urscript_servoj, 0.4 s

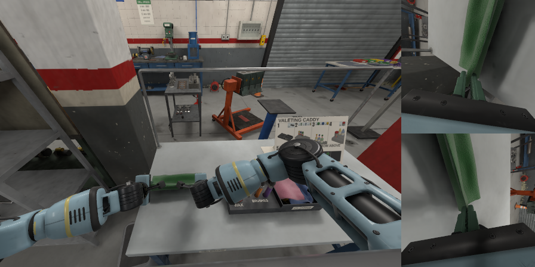R joints 85 12 -118 99 -151 73 21, 459 -22 863, 64 0 -77, 77 1 64, 3. L joints 53 48 -80 114 14 -69 168, 461 215 868, 65 2 -76, -76 0 -65, 12. Torso joints 517. Base. Camera 98 -5 1455, 79 -4 -62, -5 -100 0
servoj([1.4778, 0.2031, -2.0584, 1.7352, -2.6349, 1.2712, 0.3720]) # right
rq_move(249) # right
servoj([0.9326, 0.8314, -1.3934, 1.9912, 0.2412, -1.2090, 2.9306]) # left
rq_move(228) # left
set_torso([0.517])
set_base([0.000, 0.000, 0.0000])

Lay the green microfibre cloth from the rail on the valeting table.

servoj([1.4152, 0.1910, -2.0981, 1.7825, -2.7132, 1.3319, 0.4526]) # right
rq_move(247) # right
servoj([0.7276, 0.8374, -1.2775, 2.0390, 0.1118, -1.2242, 2.9075]) # left
rq_move(236) # left
